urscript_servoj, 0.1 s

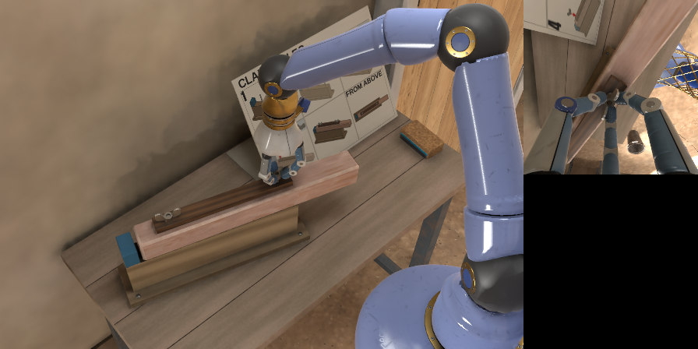R joints 36 37 47 103 -33 54 -136, 520 -4 206, 1 0 -100, -95 31 -1, 13, tips 0 -16 146, 12 6 146, -13 7 146. Torso joints 584. Base. Camera -43 581 1153, 47 -45 -76, -70 -71 -1
servoj([0.6225, 0.6381, 0.8226, 1.8040, -0.5751, 0.9425, -2.3756])
rq_move(231)
set_thumb([0.000, -0.016, 0.146])
set_index([0.012, 0.006, 0.146])
set_middle([-0.013, 0.007, 0.146])
set_torso([0.584])
set_base([0.000, 0.000, 0.0000])

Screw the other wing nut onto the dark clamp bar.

servoj([0.6176, 0.6430, 0.8170, 1.8104, -0.5815, 0.9316, -2.3686])
rq_move(255)
set_thumb([0.000, -0.010, 0.143])
set_index([0.011, 0.003, 0.145])
set_middle([-0.011, 0.003, 0.145])
set_base([0.000, 0.000, 0.0001])
